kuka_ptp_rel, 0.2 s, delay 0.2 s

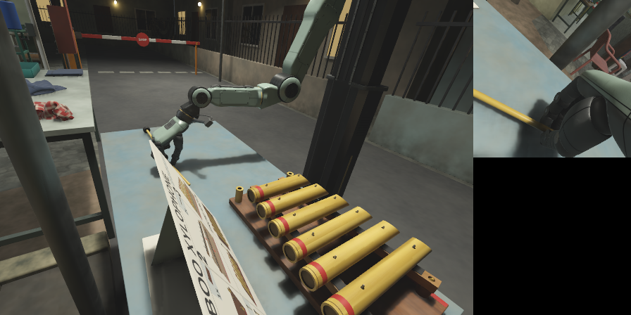R joints -8 13 78 7 -54 -17, 658 113 32, 2 -6 -100, 93 36 0, 5, tips 19 42 149, 31 65 150, 9 68 150, -13 49 70. Torso joints 768. Base. Camera 618 862 463, -24 -85 -48, -97 23 9

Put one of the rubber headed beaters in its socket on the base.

PTP_REL {A1 -0.04, A2 0.11, A3 -0.07, A4 -0.03, A5 -0.04, A6 0.06}
GRIP(0.0)
SET_ring({ring_x -1.0, ring_y 2.2, ring_z -1.0})
SET_torso({t1 18.5})
